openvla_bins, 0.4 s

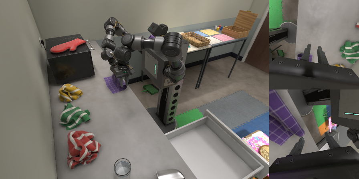R -75 -115 1253, 60 67 44, 78 -61 -14, 70. L -66 -34 1015, 0 78 63, -90 27 -34, 24. Camera 1739, 0 -78 -63

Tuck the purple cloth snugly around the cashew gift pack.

101 119 158 127 75 173 163 128 128 128 128 128 128 55
